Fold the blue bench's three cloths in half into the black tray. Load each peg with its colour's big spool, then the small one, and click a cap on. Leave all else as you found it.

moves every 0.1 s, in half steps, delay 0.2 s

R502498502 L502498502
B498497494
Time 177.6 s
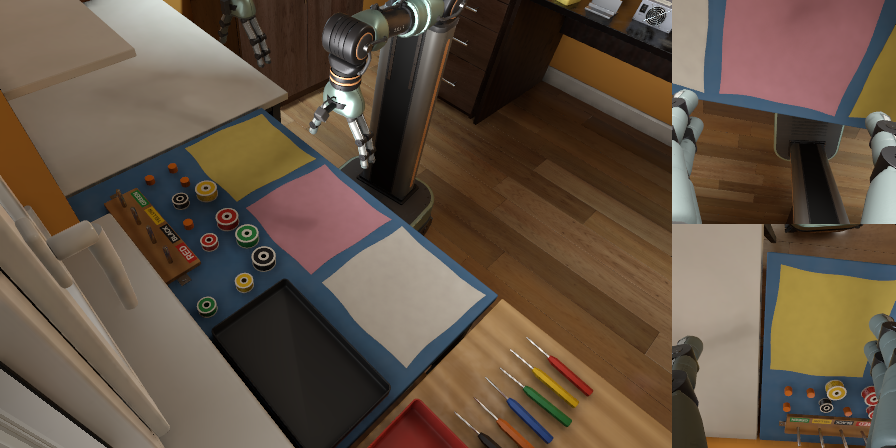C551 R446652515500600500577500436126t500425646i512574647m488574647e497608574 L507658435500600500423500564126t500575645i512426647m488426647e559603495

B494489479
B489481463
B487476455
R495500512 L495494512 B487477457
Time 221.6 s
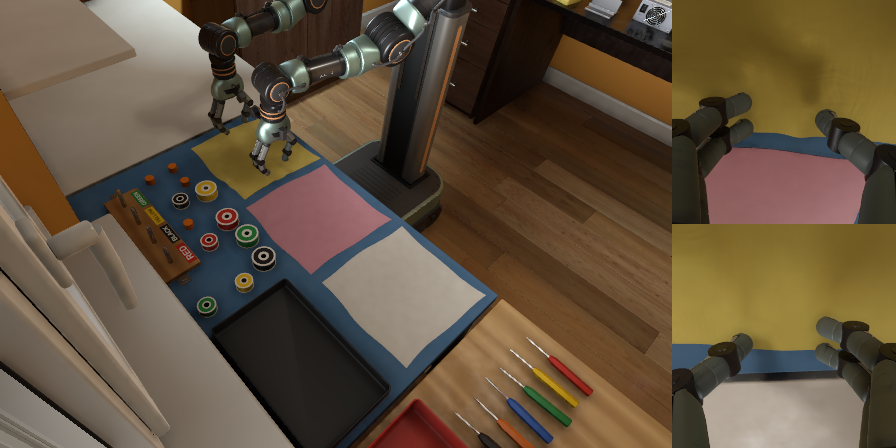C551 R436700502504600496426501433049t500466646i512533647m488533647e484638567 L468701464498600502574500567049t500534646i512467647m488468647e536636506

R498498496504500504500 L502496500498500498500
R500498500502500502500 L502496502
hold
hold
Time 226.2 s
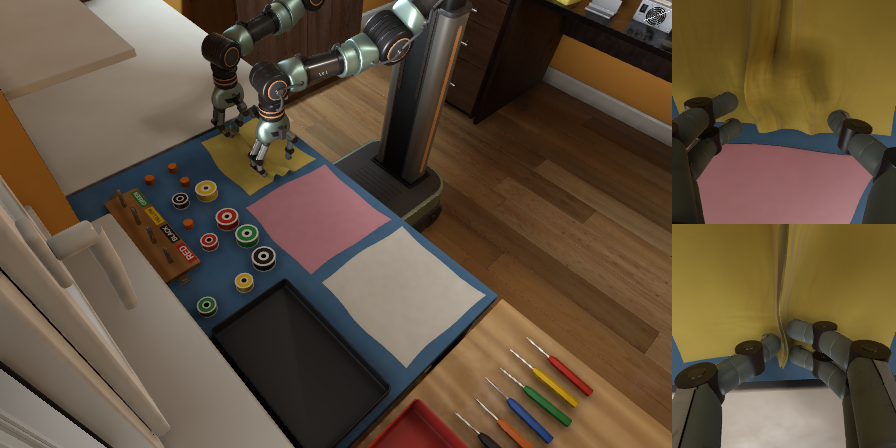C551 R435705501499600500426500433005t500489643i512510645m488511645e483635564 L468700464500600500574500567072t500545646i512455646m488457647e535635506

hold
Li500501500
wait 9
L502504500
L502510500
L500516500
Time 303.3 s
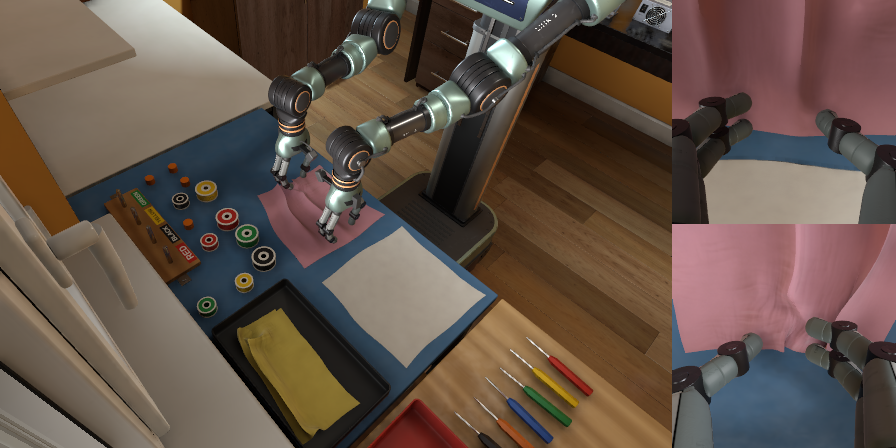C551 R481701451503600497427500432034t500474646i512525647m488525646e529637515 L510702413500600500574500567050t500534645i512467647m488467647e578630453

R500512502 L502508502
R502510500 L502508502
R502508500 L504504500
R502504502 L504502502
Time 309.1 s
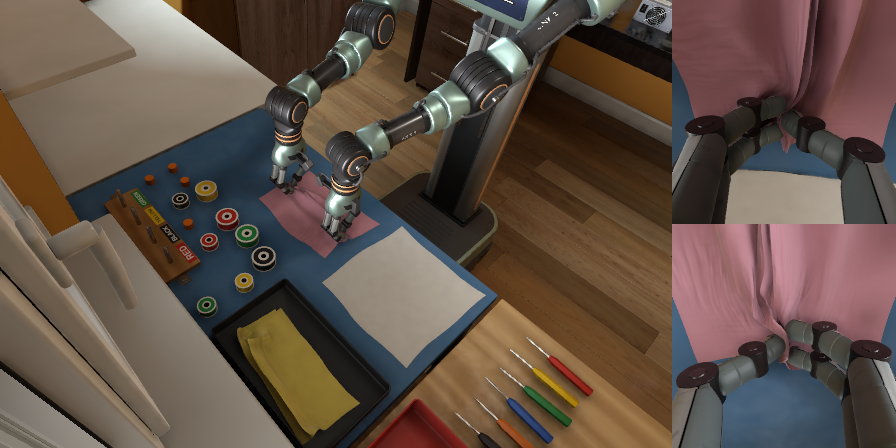C551 R479705448502600498427500432000t500493642i512510644m488509644e525632513 L510705413500600500574500567000t500506643i512494645m488493645e577628452

Rt500505498i500494498m500496499
Rt500502500i500496499m500498500
Rt500500501i500498500m500500501
Rt500499501i500499500m500501501
Rt500498501i500499500
hold
Rt500498501m500501500
Ri500500501
Rt500505498i500495499m500496499
Rt500515492i500488495m500488495
Rt500525486i500480490m500481491
Rt500525485i500479489m500480490
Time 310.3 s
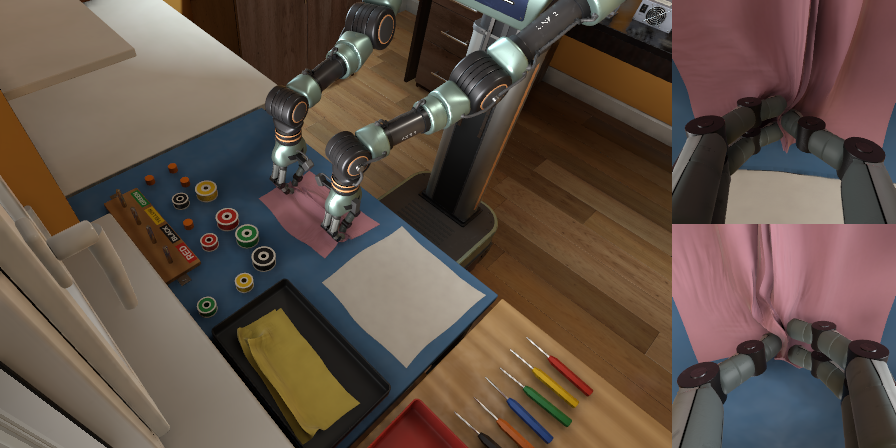C551 R479705448502600498427500432003t500490644i512510646m488510645e525632513 L510705413500600500574500567000t500506643i512494645m488493645e577628452

hold
Rt500524485
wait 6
R502494502502500500500 L504494502
R502486502 L502486500
R500474500502500502500 L500472500
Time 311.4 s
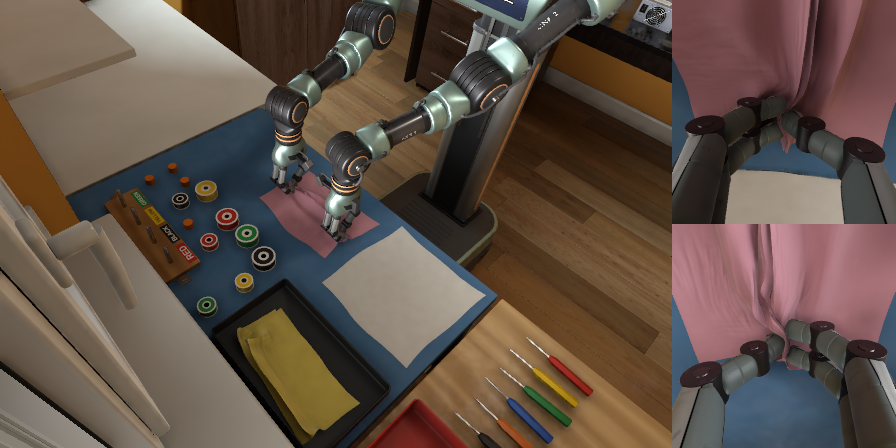C551 R479705448502600498427500432000t500492643i512509645m488508645e525632513 L510705413500600500574500567000t500506643i512494645m488493645e577628452

R500462500 L500460500
R500456500502500502500 L502456500
R500456500502500502500 L500456498
R498458498 L500458498
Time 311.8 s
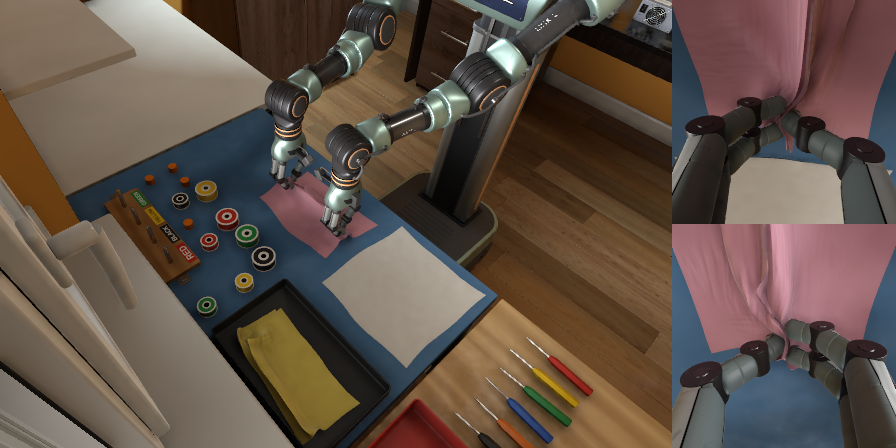C551 R478699448501600499426500432000t500492643i512508645m488508645e526632512 L509700413500600500574500567000t500506643i512494645m488493645e578629453

R496460498 L498458496
R494460496 L498460496
R494458496 L494458496
R492458494 L494460496
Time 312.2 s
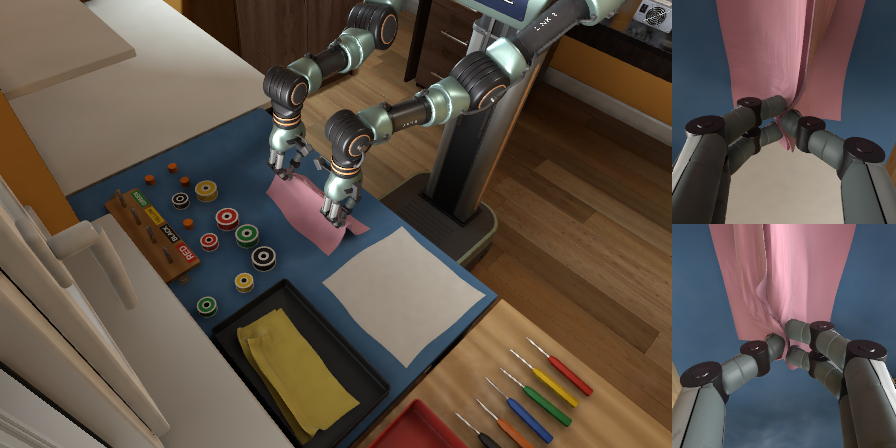C551 R477691447500600500426500432000t500492643i512508645m488508645e526631511 L508691412500600500574501567000t500506643i512494645m488493645e577629454

R491460491 L494460494
R489462491 L493460492
R489462491 L493462492
R492472494 L494472494
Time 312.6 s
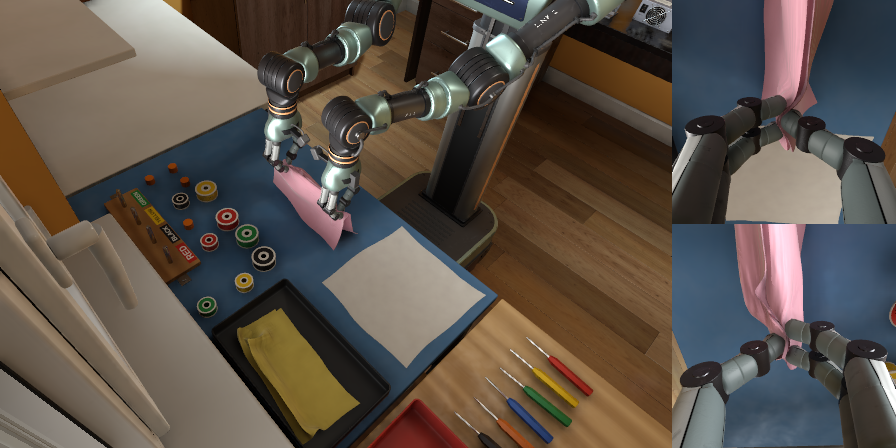C551 R475682445500600500427500432000t500492643i512508645m488508645e524628509 L507683410500600500574500567000t500506643i512494645m488493645e576627452

R494482498 L498482496
R498490500 L500490500
hold
hold
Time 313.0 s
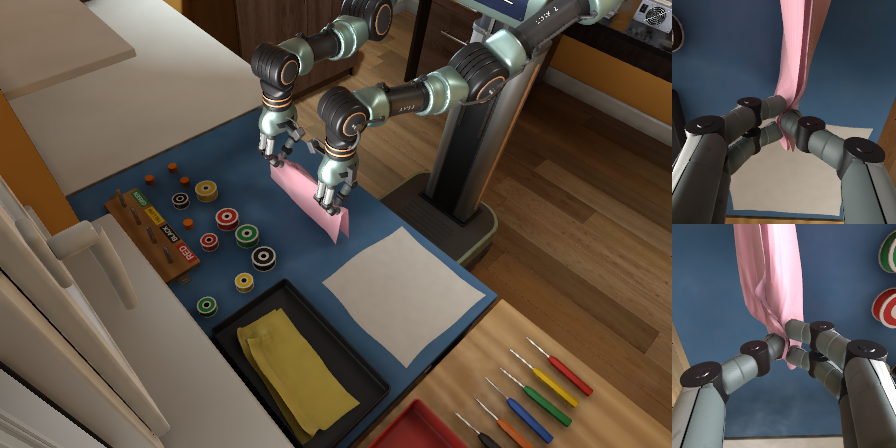C551 R473678444500600500426500432000t500492643i512508645m488508645e522624508 L505678409500600500574500567000t500506643i512494645m488493645e574623450

L504498500
hold
hold
hold
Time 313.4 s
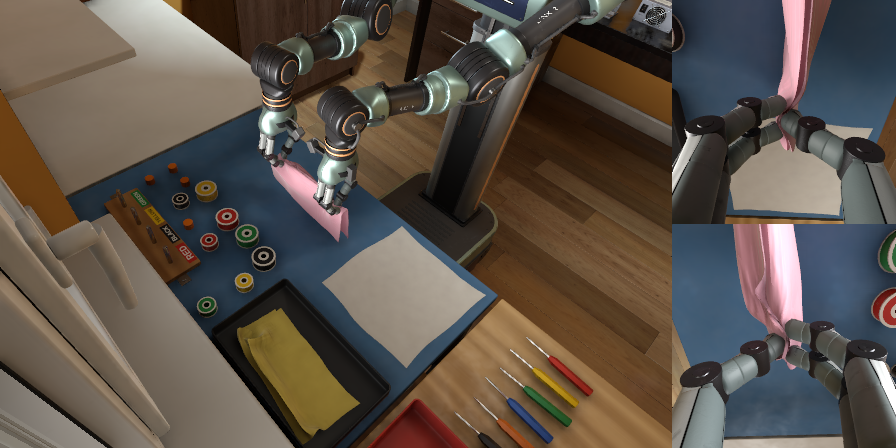C551 R473678444500600500426500432000t500492643i512508645m488508645e521624508 L505678409500600500574500567000t500506643i512494645m488493645e574623450

L506498502
hold
hold
hold
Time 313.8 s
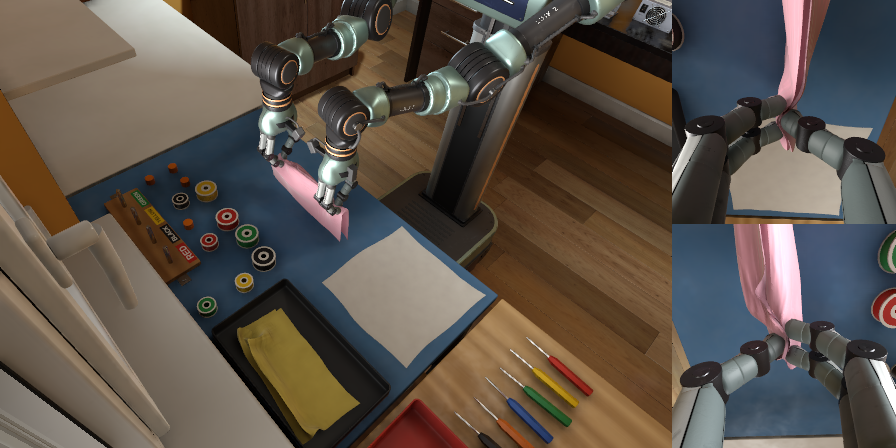C551 R473678444500600500426500432000t500492643i512508645m488508645e521624508 L505678409500600500574500567000t500506643i512494645m488493645e574623450

hold
hold
hold
hold
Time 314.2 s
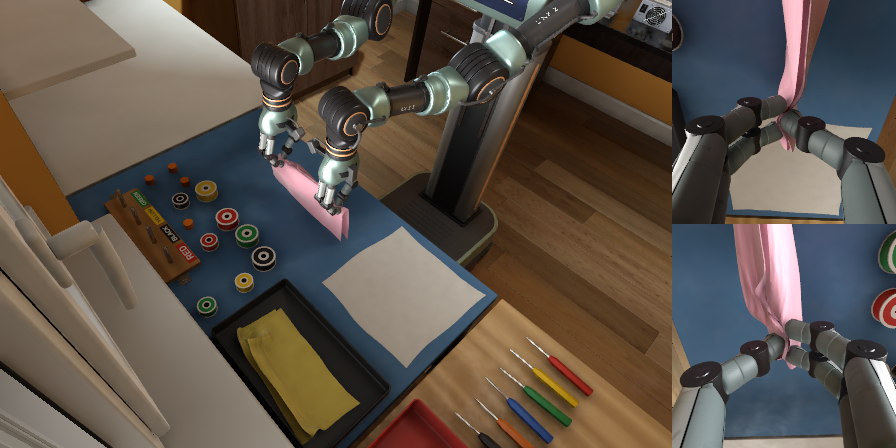C551 R473678444500600500426500432000t500492643i512508645m488508645e521624508 L506678409500600500574500567000t500506643i512494645m488493645e574623451

R502500504 L504500502
R504504504 L506504502
R508514506 L508514506
R509518509 L510518507
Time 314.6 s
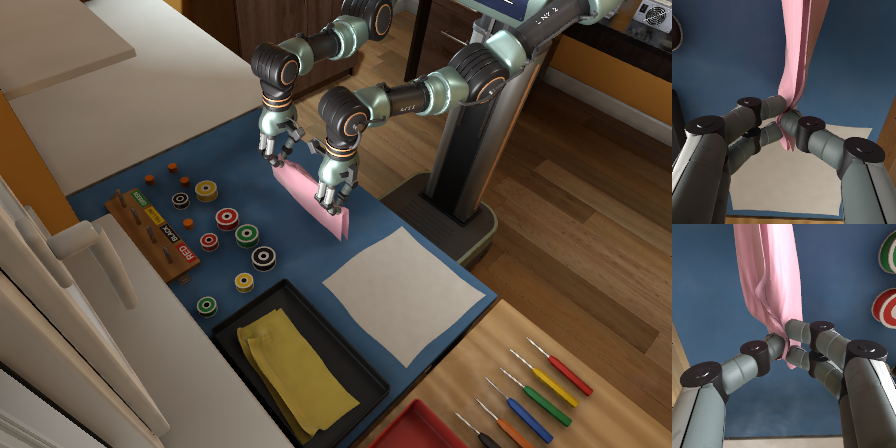C551 R473678444500600500426500432000t500492643i512508645m488508645e522624508 L506678409500600500574500567000t500506643i512494645m488493645e574623451

R507516508 L510516507
R506508506 L506508504
hold
hold
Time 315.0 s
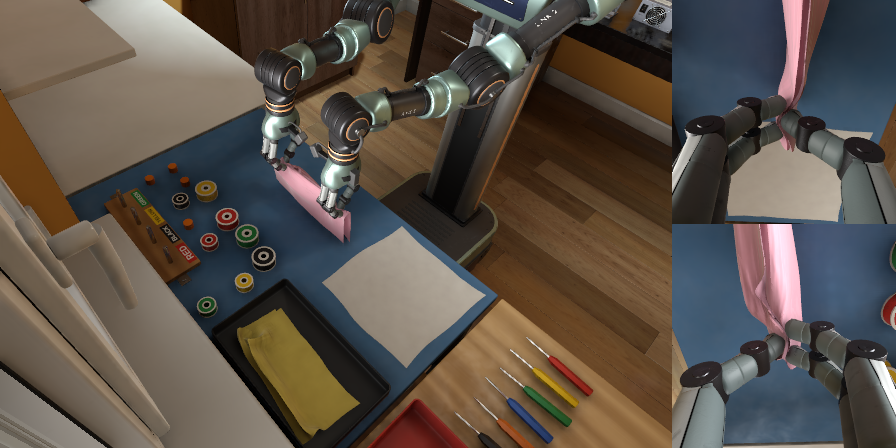C551 R475682445500600500426500432000t500492643i512508645m488508645e523626509 L507682410500600500574500567000t500506643i512494645m488493645e575626452

hold
hold
B502506500
B507515500
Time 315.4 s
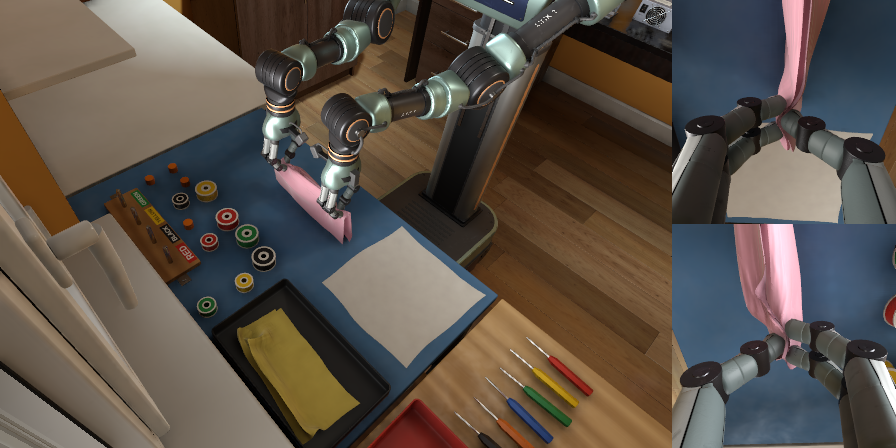C551 R475682445500600500426500432000t500492643i512508645m488508645e523627509 L507682410500600500574500567000t500506643i512494645m488493645e575626452

B512526500
L506502492502500500500 B516537500
R504500494 B519546499
B522552499
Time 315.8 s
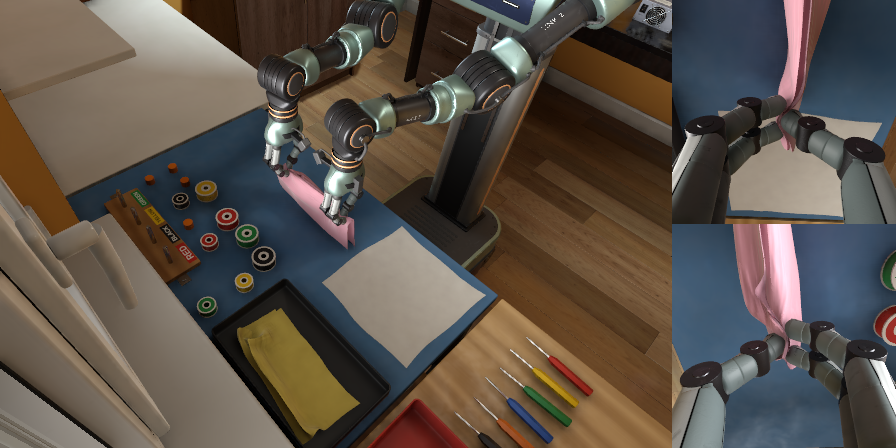C551 R477682438500600500426500432000t500492643i512508645m488508645e525626503 L509682403500600499574500567000t500506643i512494645m488493645e577626446

B525557500
B526559500
B526560499
B525559499
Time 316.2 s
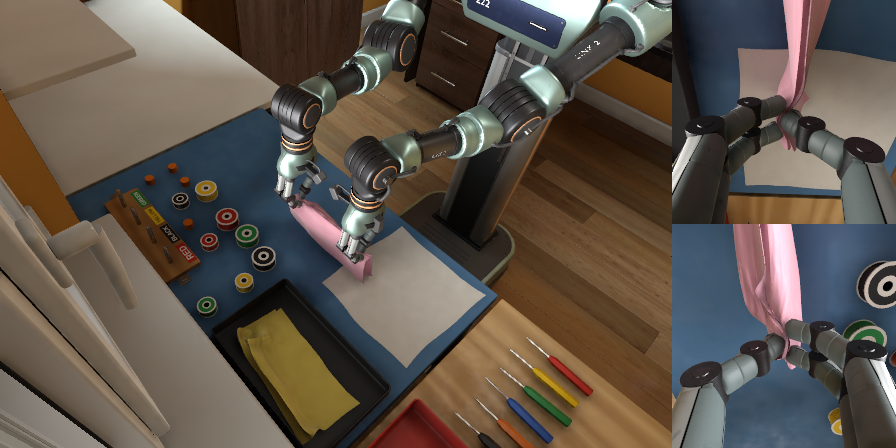C551 R486682414500600500426500432000t500492643i512508645m488508645e533626481 L518682379500600500574500567000t500506643i512494645m488493645e585626423

B524555500
B521549500
B519544500
B514534500
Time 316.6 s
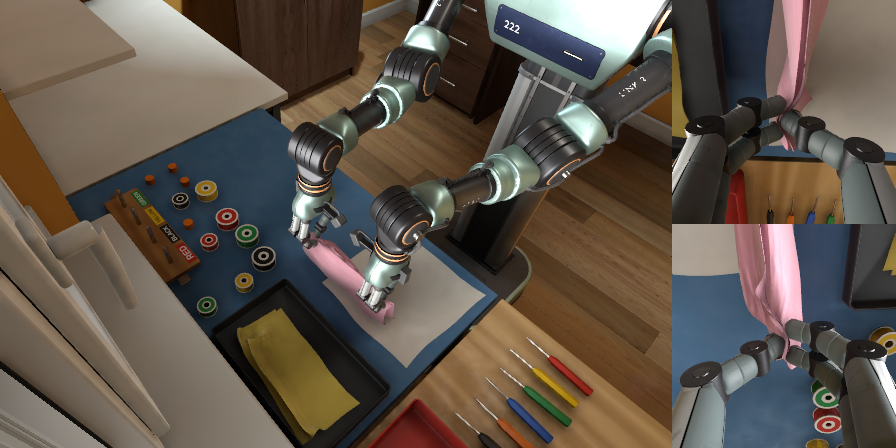C551 R495682388500600500426500432000t500492643i512508645m488508645e542627455 L527682353500600500574500567000t500506643i512494645m488493645e594626398

B510523500
B505512500
B505503500
B514499500
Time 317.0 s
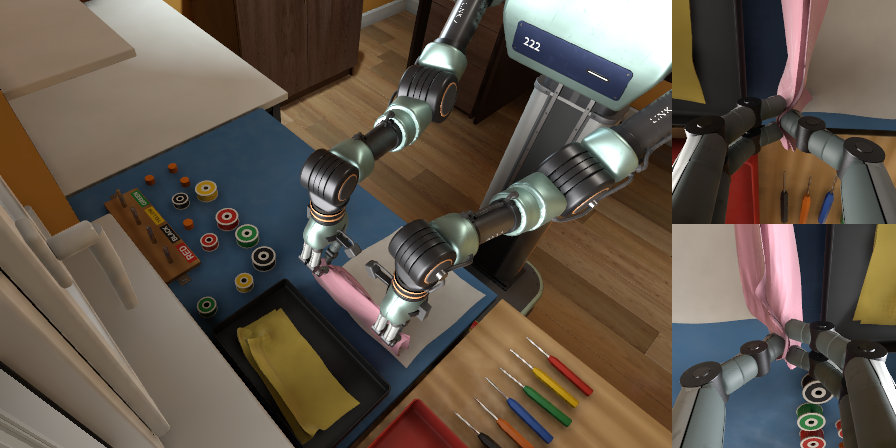C551 R500682374500600500426500432000t500492643i512508645m488508645e548627439 L531683339500600501574500567000t500506643i512494645m488493645e599626382

B528499499
B539500499
B542501500
B540501500
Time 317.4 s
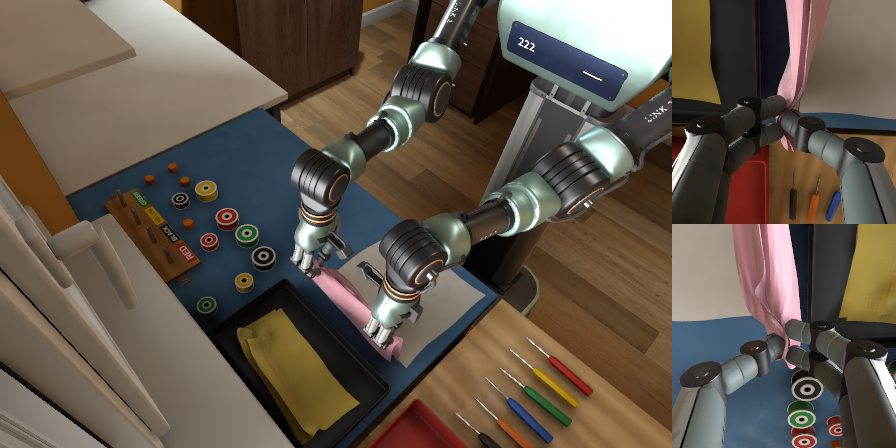C551 R494681371500600499426499433000t500492643i512508645m488508645e543626435 L525681336500600499574501567000t500506643i512494645m488493645e595625377

B530500500
B514500500
hold
hold
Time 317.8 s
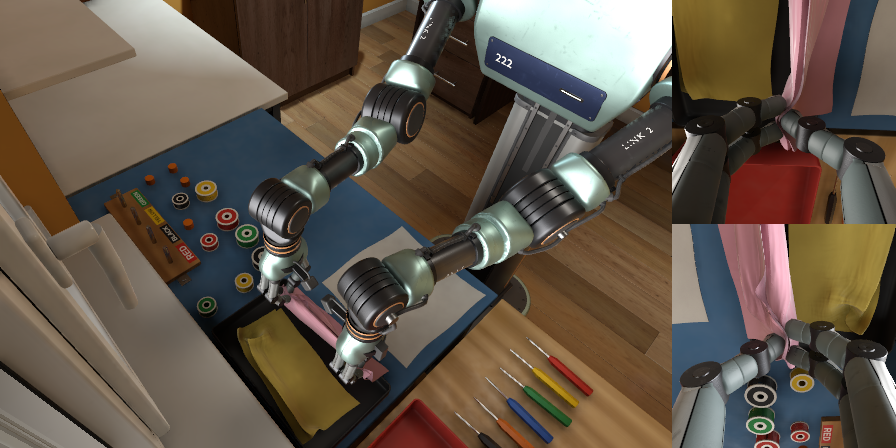C551 R481683358501600500426501433000t500492643i512508645m488508645e531627423 L513683323501600501574499567000t500506643i512494645m488493645e583626366

hold
hold
hold
hold
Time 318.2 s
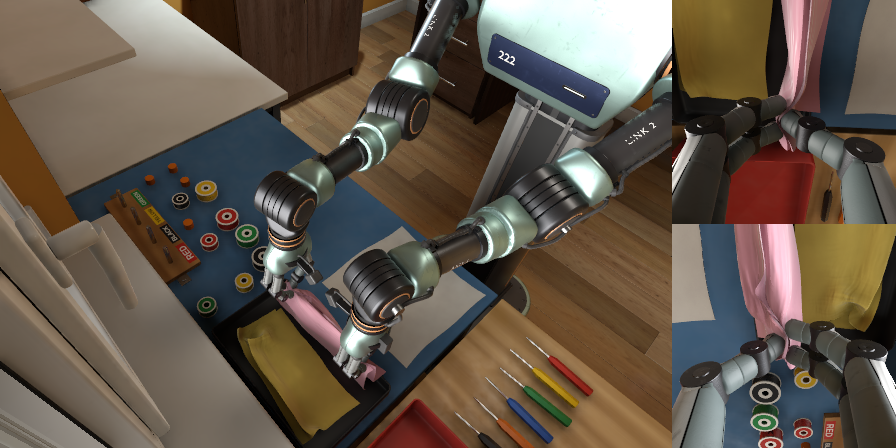C551 R483681360500600500426500433000t500492643i512508645m488508645e531627423 L515682325500600500574500567000t500506643i512494645m488493645e583626366

hold
hold
hold
hold
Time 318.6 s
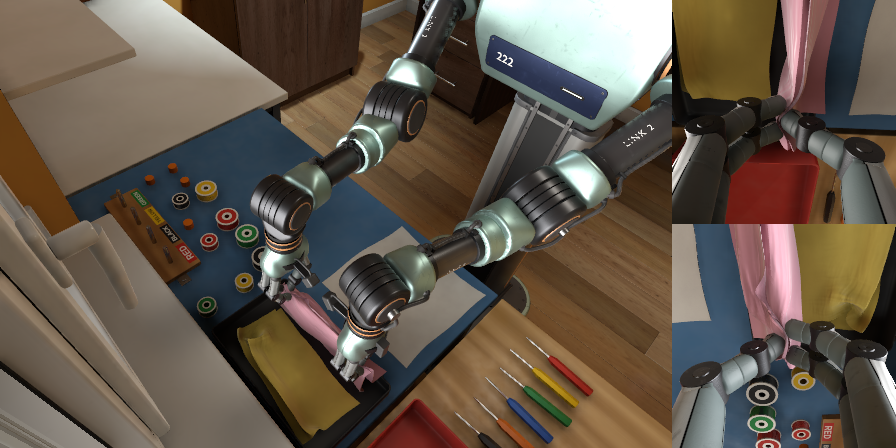C551 R482682359500600500426500433000t500492643i512508645m488508645e531627423 L514682324500600500574500567000t500506643i512494645m488493645e583626366

hold
hold
hold
R500500502498500502500 L502500502498500502500
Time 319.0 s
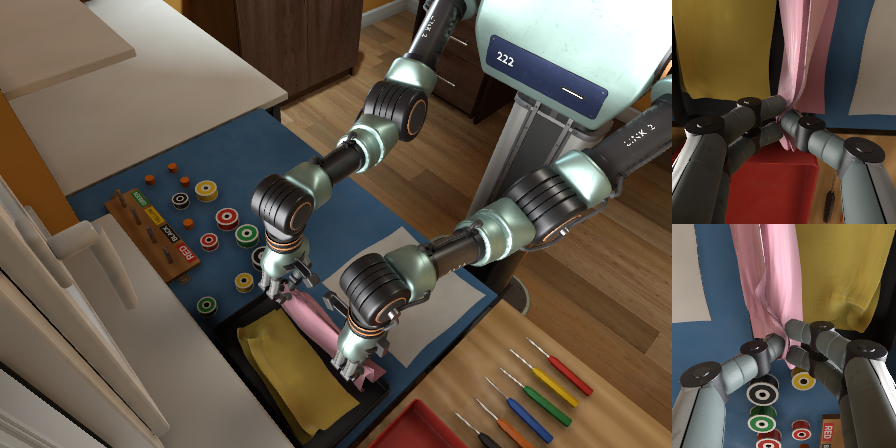C551 R482682359500600500426500433000t500492643i512508645m488508645e531627423 L514682324500600500574500567000t500506643i512494645m488493645e583626366

R498504502498500504500 L498504500498500504500
R492510500496500506500 L494508498496500506500
R488512497492500507500 L490510495492500507500
R488514495491500509500 L488512495491500509500
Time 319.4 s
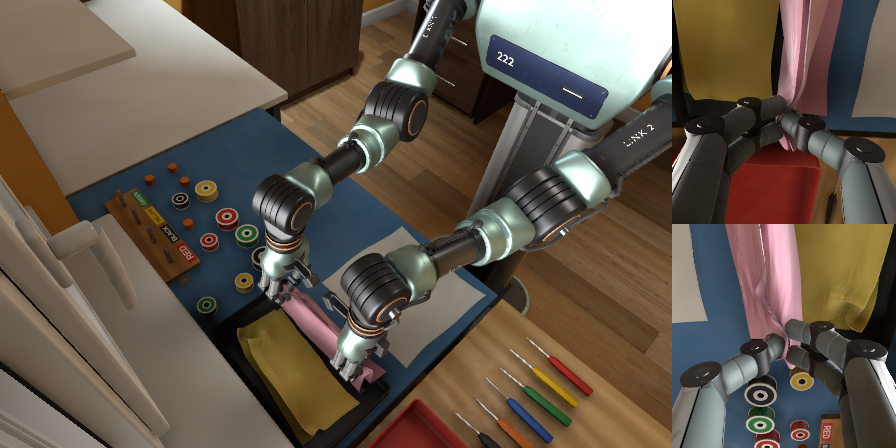C551 R482683359498600499426498433000t500492643i512508645m488508645e531627423 L513683324498600499574502567000t500506643i512494645m488493645e583626366

R488512493491500509500 L486510493491500509500
R487508489491500509500 L487510489491500509500
R485508489491500509500 L487508487491500509500
R485508487491500509500 L487508485491500509500
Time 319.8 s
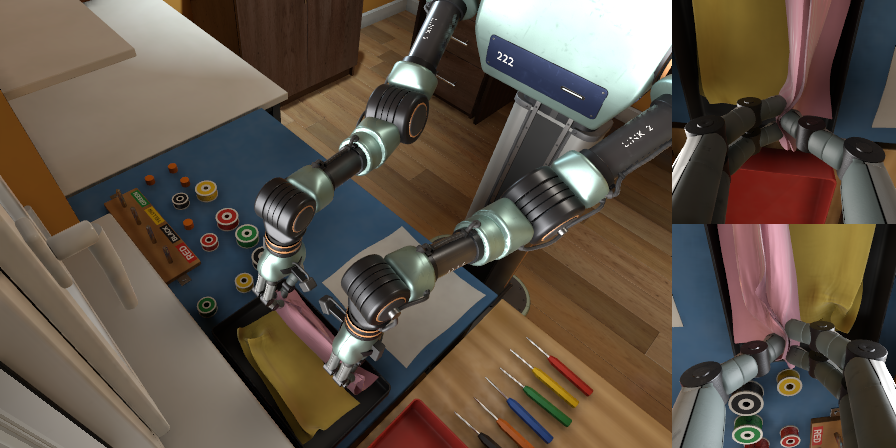C551 R478686357492599492427489433000t500493643i512508645m488508645e532629425 L510686322492599493574511567000t500506643i512494645m488493645e584628367

R487508487491500509500 L487506487491500511500
R487508489491500511500 L489508487491500511500
R489510489491500509500 L489510487491500509500
R489512489491500509500 L491512489492500507500
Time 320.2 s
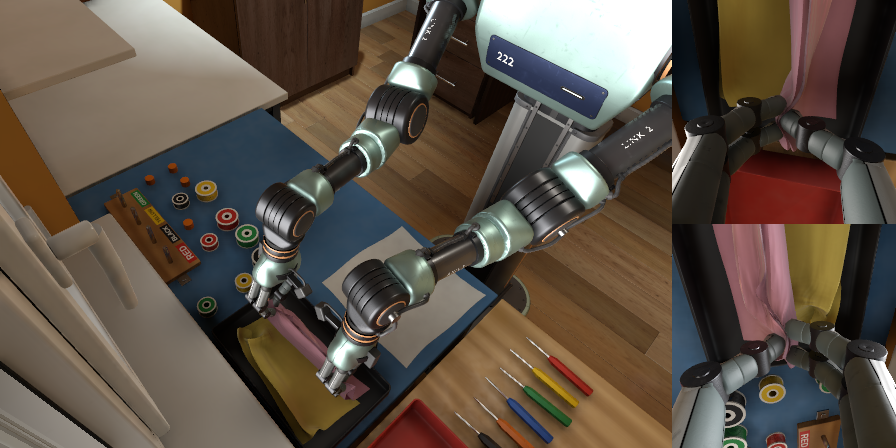C551 R475688354485598486428480434000t500493643i512509645m488508645e532630425 L507688319485598487572520566000t500506643i512494645m488493645e584629368

R487512489491500509500 L489512489491500509500
R489514491491500509500 L491516491491500509500
R491514491491500509500 L491516491491500509500
R490516493491500509500 L491514491491500509500
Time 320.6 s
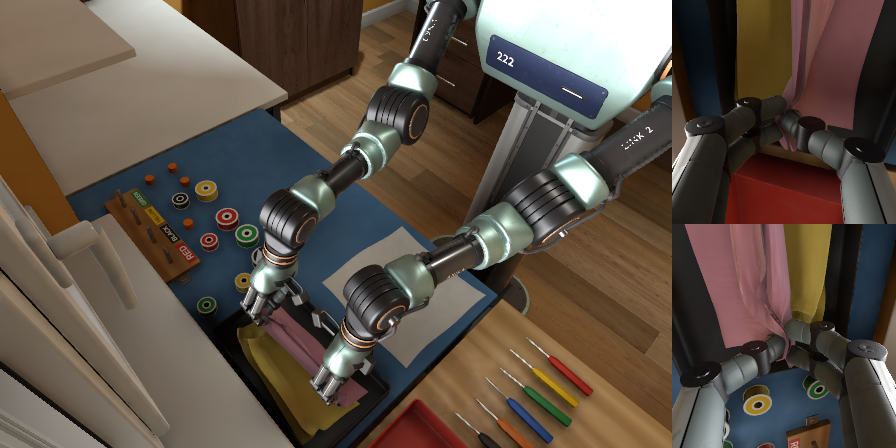C551 R472691351479596480429471435000t500493643i512509645m488508645e533631426 L503691316478596481571529564000t500506643i512494645m488493645e585630368

R490516493491500509500 L491514489492500507500
R491516491494500508500 L493516490492500507500
R491516491494500508500 L491516489491500509500
R489516491491500509500 L493516492493500510500
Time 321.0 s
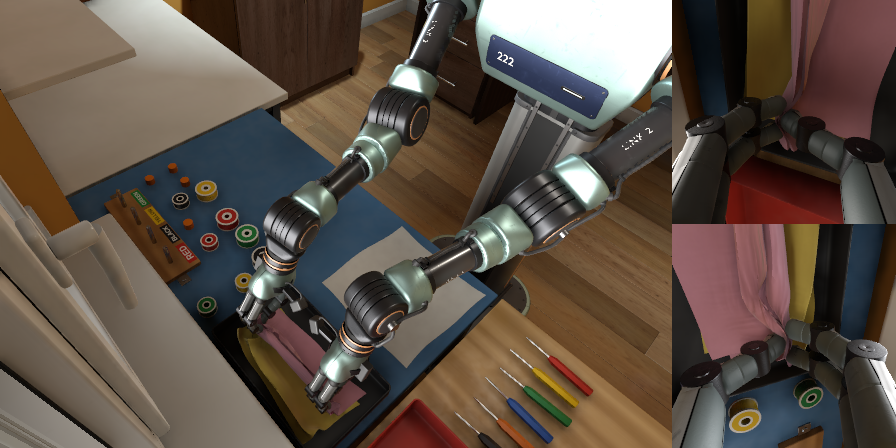C551 R469695349473593475431463437000t500493643i512509645m488508645e534632427 L501695314473593475569537562000t500506643i512494645m488493645e585630368

R492518496492500507500 L493514492494500508500
R494510496494500506500 L496512496494500506500
R496506498498500504500 L498506498496500504500
L500502500
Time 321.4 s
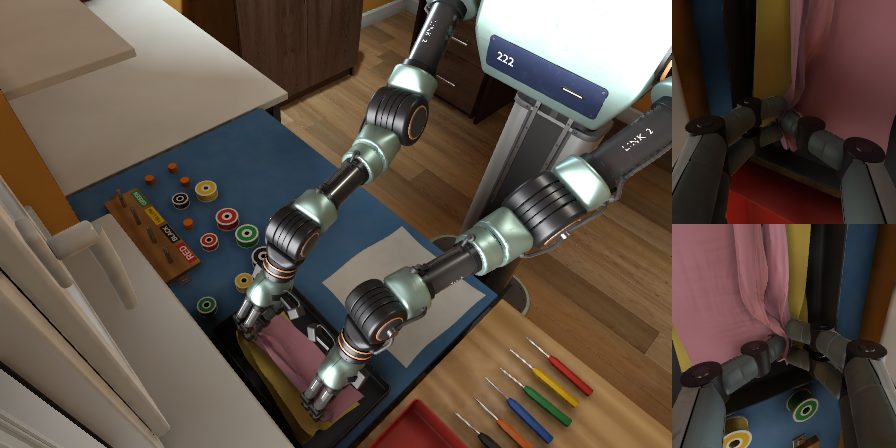C551 R467699346468590470434456439000t500493643i512509645m488508645e533632427 L498699311468590471567544560000t500506643i512494645m488493645e586630368

hold
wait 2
Rt500520488i500482491m500484492 L504496500t500479487i500517491m500516492
R500496502t500506496i500495497m500496497 L504494500t500494495i500504496m500504497
R500492502t500489502i500509501m500510501 L502494500t500511501i500489501m500489501
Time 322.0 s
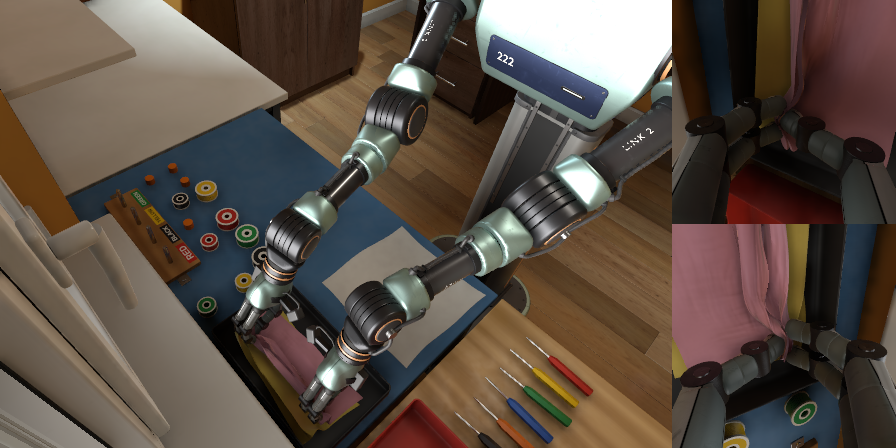C551 R466700346467589470434455440000t500493643i512509645m488508645e533632427 L498700311467589469566545560000t500506643i512494645m488493645e585630367

R500490502t500483503i500514502m500515502 L502492500t500518503i500484502m500484502
R502492502t500481503i500516501m500516502 L502490500502500498500t500520503i500482502m500483502
R502492500500500498500t500489502i500510501m500510502 L502492502t500512502i500489501m500490501
Rt500496500i500504500m500503500 L500492502t500504500i500496500m500496500
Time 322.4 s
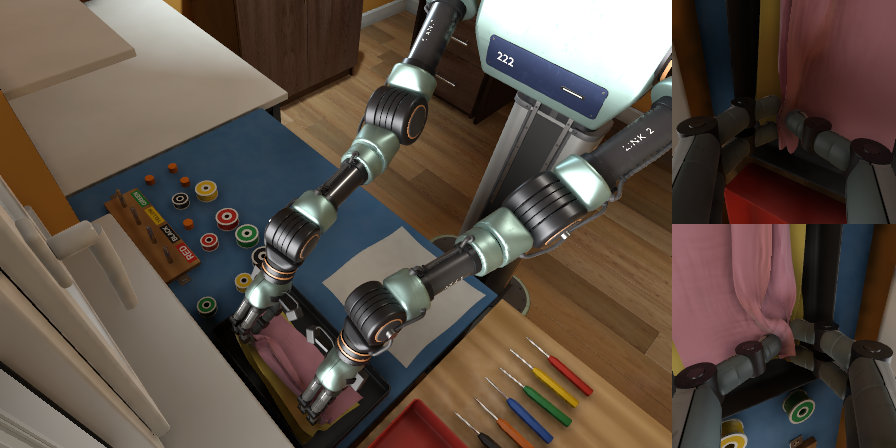C551 R466699346467589470434455440012t500486644i512514646m488514645e532632427 L498699311467589469566545560010t500513644i512487645m488486645e585630367

R502494502t500501500
R502494502t500501500i500499500 L502494502t500499500m500501500
hold
R502496502502500500500
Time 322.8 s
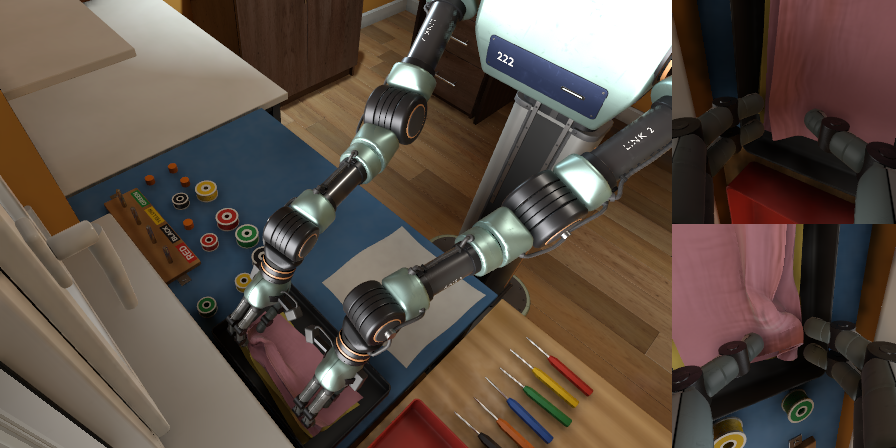C551 R466698346468590470434456440031t500475645i512524647m488523647e532631426 L498698311468590470567544560031t500525645i512476646m488476646e585629366

hold
R502496500500500500500
hold
hold
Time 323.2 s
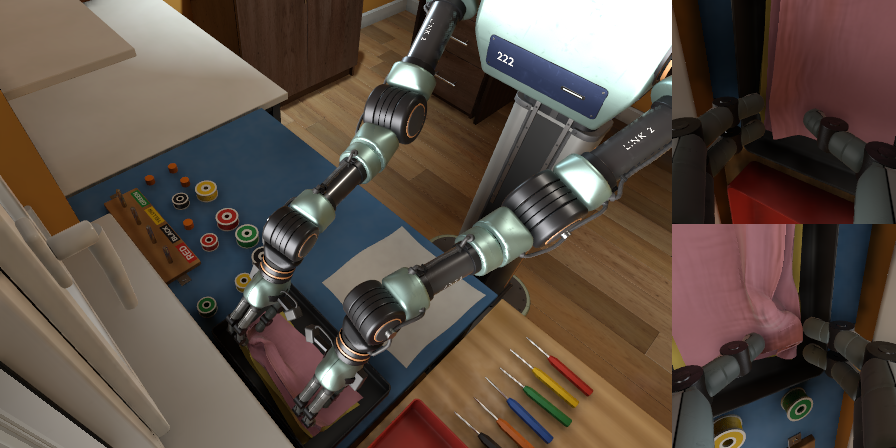C551 R466698346468590471434456439030t500476646i512523647m488523646e532631426 L498698311467590470566544560030t500524645i512477646m488477646e585629367

hold
hold
L502496502
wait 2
R504490504t500492500i500509500m500509500 L504488502t500509500i500491500m500491500
R504478504t500489500i500511500m500511500 L506476504t500511500i500489500m500489500
R508462506502500498500 L509462509502500496500
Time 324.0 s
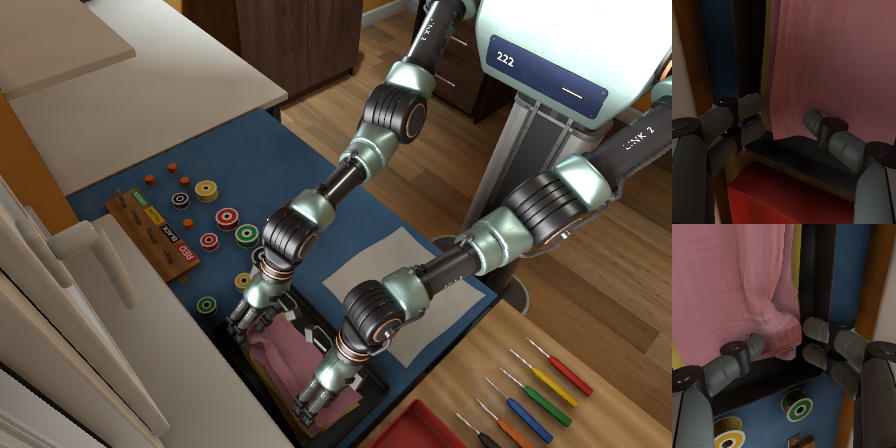C551 R466698346468590471434456439030t500476646i512523647m488523646e532630426 L497698311468590470566544560030t500524645i512477646m488477646e585629367

R513450511504500494500 L513452513506500494500i500495500
R521452519509500489500 L521452515509500491500
R526460526513500485500 L531460522513500485500
R532468530517500483500 L536470526515500481500
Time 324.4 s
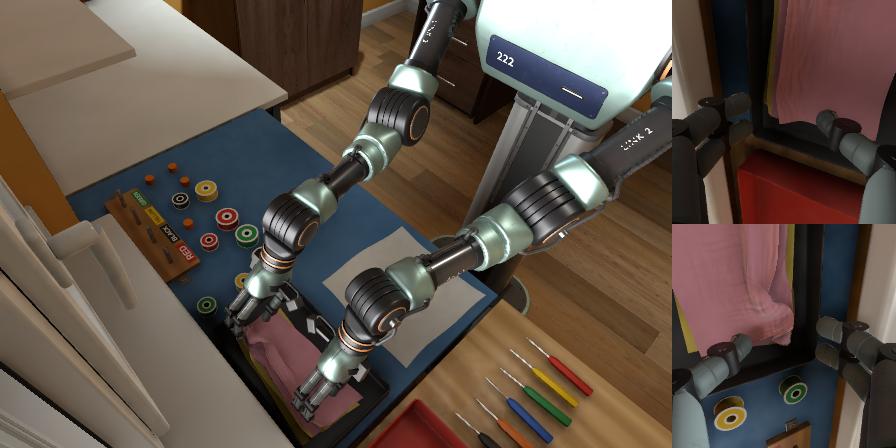C551 R467690347470592473432460438051t500465646i512533647m488533646e534632427 L499690312470591473568540562051t500535645i512466647m488467646e586631369

R538474534519500481500 L542476529519500479500
R540486535519500479500 L544486531519500479500
R538494534519500479500 L542492531519500479500
R538498536519500479500 L540500535517500479500
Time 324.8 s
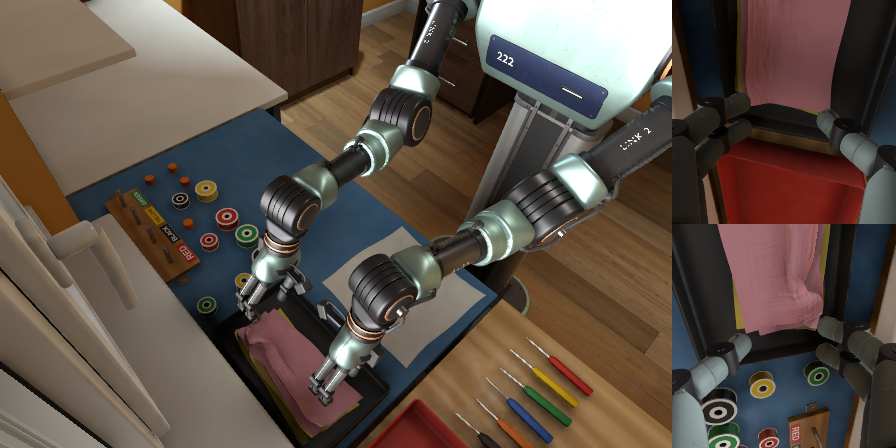C551 R475684354483597484428476434052t500465646i512534647m488534646e534632426 L508684318483597485572523565052t500535645i512466647m488466646e585631369

R538502534517500481500 L538500532517500481500
R530502528513500485500 L530500528515500485500
R519500517509500491500 L521500517509500491500
R509498509 L509500509
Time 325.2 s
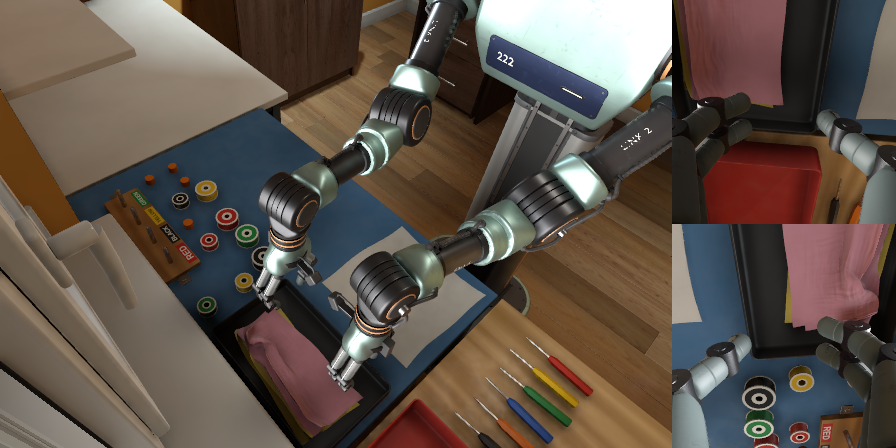C551 R483685361497600497426495433052t500465646i512534647m488534646e534632426 L516684325497600497574504567052t500535645i512466647m488466646e585631369

R504498504502500498500 L504500504502500498500
L502498502
hold
hold
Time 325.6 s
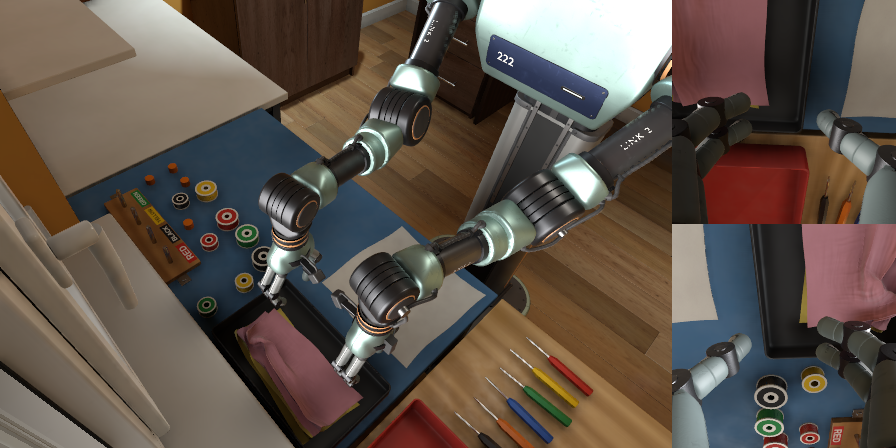C551 R484685363500600500426500432052t500465646i512534647m488534646e534631426 L517685327500600500574500567052t500535645i512466647m488466646e585631369

hold
B497500500
B487501500
R504498502 B473502500
B459503501
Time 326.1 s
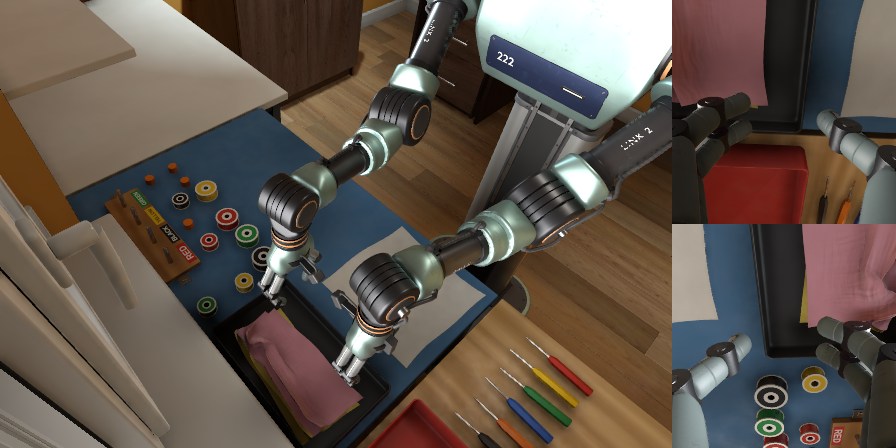C551 R484685363500600500426500433052t500465646i512534647m488534646e534631426 L518685327500600501574500567052t500535645i512466647m488466646e586630369

B449503501
R508492506 B442503501
B438504500
B439504501
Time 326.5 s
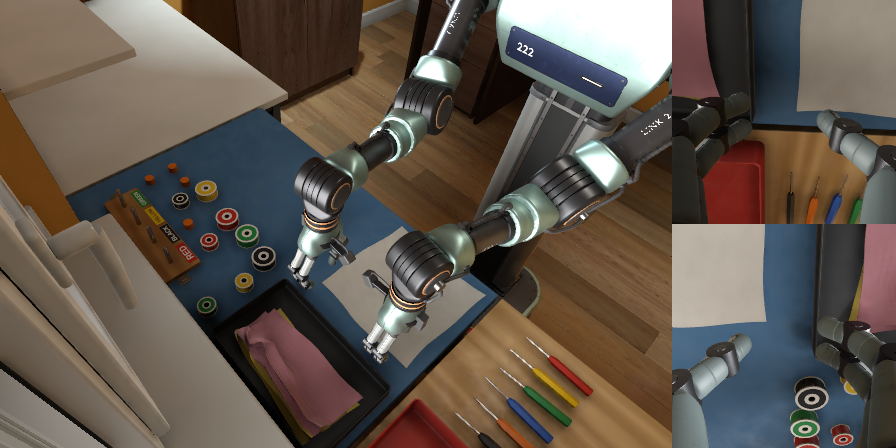C551 R500685375500600500426500432052t500465646i512534647m488534646e547632435 L533684338500600500574500567052t500535645i512466647m488466646e598631379

B444503501
B454503501
B465502500
B477501500
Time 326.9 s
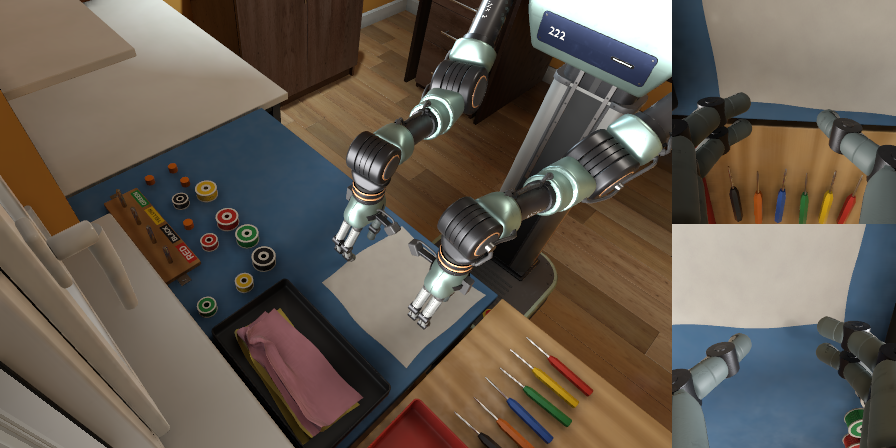C551 R520684390500600500427500432052t500465646i512534647m488534646e567631451 L553684354499600500574500568052t500535645i512466647m488466646e618630395

hold
hold
hold
hold
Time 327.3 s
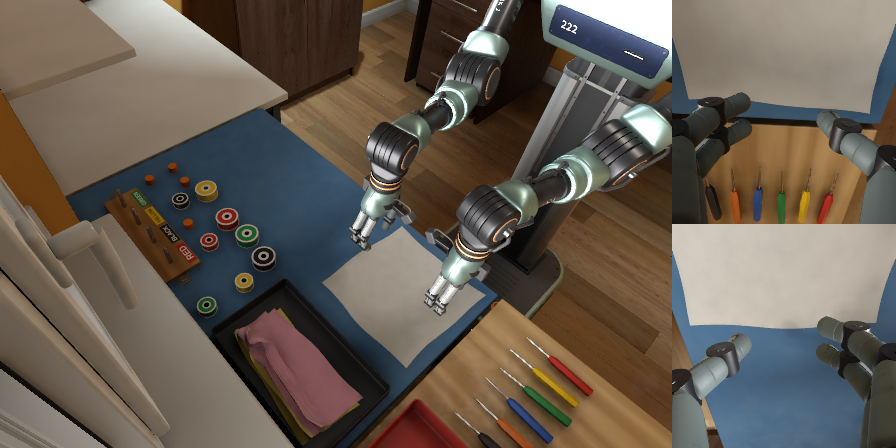C551 R526685396500600500427500432052t500465646i512534647m488534646e574631458 L559685359500600500574500568052t500535645i512466647m488466646e626630401

hold
hold
hold
hold
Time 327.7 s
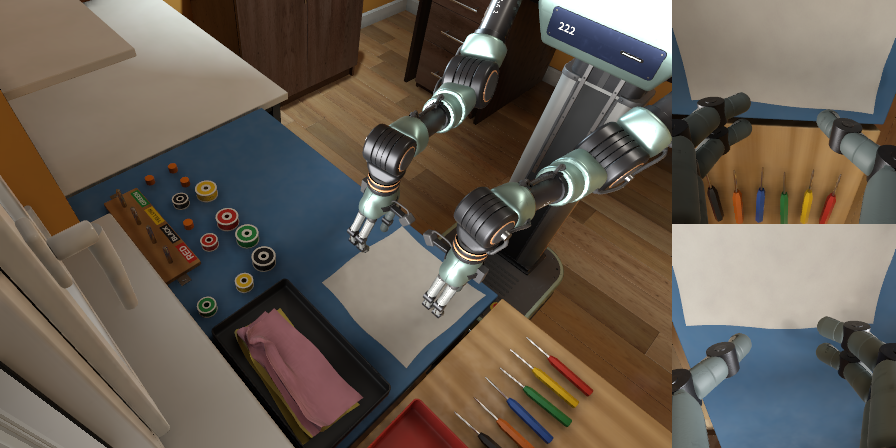C551 R525685395500600500427500432052t500465646i512534647m488534646e575631458 L559685359500600500574500568052t500535645i512466647m488466646e626631401

hold
hold
R504504502t500505500i500495500m500495500 L502504502t500495500i500505500m500505500
R504514502 L502514500
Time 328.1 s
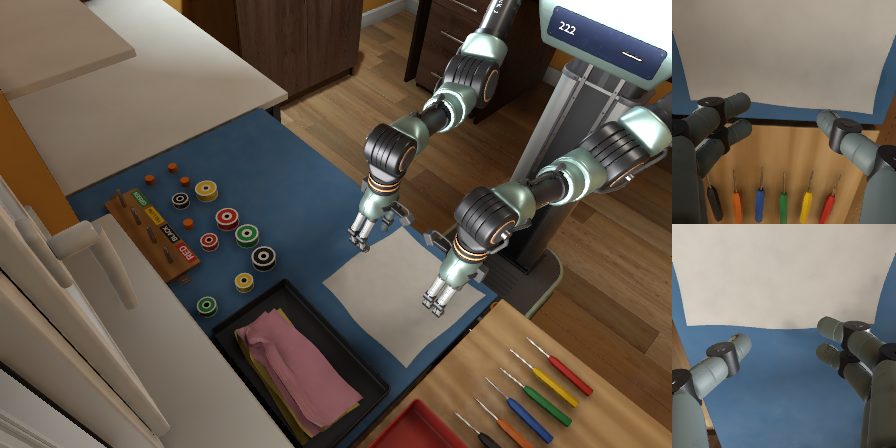C551 R525685395500600500427500432052t500465646i512534647m488534646e575631458 L558685359500600500574500568052t500535645i512466647m488466646e626630401

R504530500t500505500i500495500 L502530498t500495500i500505500
R504540500t500502500i500499500m500499500 L500540496t500498500i500501500m500501500
R504544500t500508498i500494499m500494499 L498544496t500492498i500506499m500506499
R504540500t500503500i500497500m500497500 L498540498t500497500i500503500m500503500
